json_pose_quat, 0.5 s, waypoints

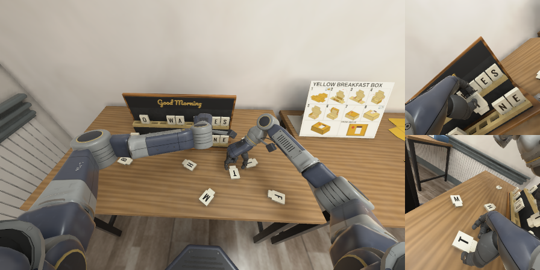R 466 -127 844, -24 -3 -97, -13 99 0, 38, tips 15 10 124, 15 83 125, 6 43 74, -10 40 66, -21 39 59. L 602 5 943, 37 1 -93, -93 1 -37, 4, tips 18 -50 120, 22 -69 126, 4 -69 126, -10 -40 67, -21 -39 59. Base. Camera 115 3 1418, 69 3 -72, 4 -100 0
{"right": {"position": [0.466, -0.127, 0.844], "rotation": [0.123, 0.065, -0.990, 0.006], "gripper": 0.038, "thumb": [0.015, 0.010, 0.124], "index": [0.015, 0.083, 0.125], "middle": [0.006, 0.043, 0.074], "ring": [-0.010, 0.040, 0.066], "little": [-0.021, 0.039, 0.059]}, "left": {"position": [0.602, 0.005, 0.943], "rotation": [0.140, -0.690, 0.698, -0.129], "gripper": 0.004, "thumb": [0.018, -0.050, 0.120], "index": [0.022, -0.069, 0.126], "middle": [0.004, -0.069, 0.126], "ring": [-0.010, -0.040, 0.067], "little": [-0.021, -0.039, 0.059]}, "base": [0.000, 0.000, 0.000]}

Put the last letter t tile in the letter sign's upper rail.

{"right": {"position": [0.467, -0.129, 0.822], "rotation": [0.123, 0.069, -0.990, 0.010], "thumb": [0.016, 0.011, 0.124], "index": [0.015, 0.084, 0.125]}, "left": {"position": [0.606, 0.006, 0.896], "rotation": [0.153, -0.675, 0.706, -0.146], "gripper": 0.000, "thumb": [0.019, -0.068, 0.109], "index": [0.021, -0.056, 0.123], "middle": [0.005, -0.062, 0.123], "ring": [-0.010, -0.041, 0.066]}}
